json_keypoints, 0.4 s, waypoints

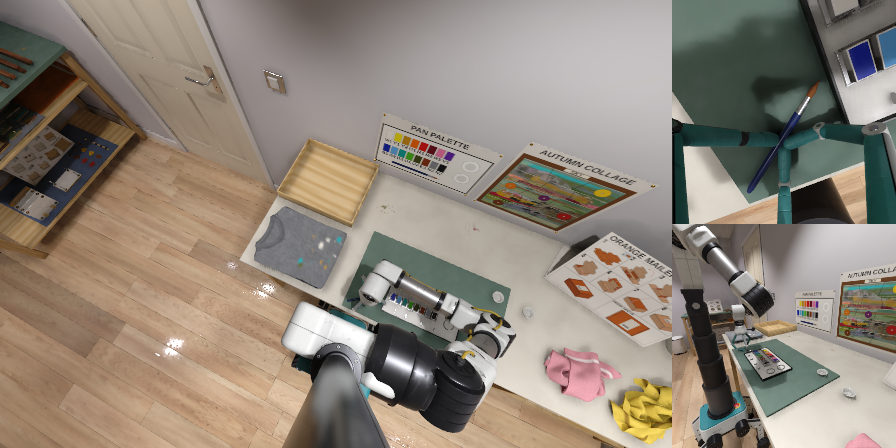R 204 -38 788, -1 0 -100, -83 -56 0, 4, tips 0 -13 166, 5 3 167, -5 4 167. Base. Camera 24 16 2039, 33 15 -93, 40 -92 0
{"arm": {"points": [205.1, -38.6, 907.9, 214.2, -31.6, 787.8, 194.4, -44.9, 787.9], "thumb": [0.0, -13.1, 166.3], "index": [4.8, 3.5, 167.0], "middle": [-4.8, 3.5, 166.7]}, "base": [0.0, 0.0, 0.000]}

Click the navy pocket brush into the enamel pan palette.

{"arm": {"points": [205.1, -38.7, 918.9, 212.6, -32.8, 798.9, 196.0, -43.9, 799.0], "thumb": [0.0, -7.8, 163.8], "index": [-0.9, -0.8, 163.1], "middle": [1.0, -0.9, 162.9]}, "base": [0.1, 0.0, 0.000]}
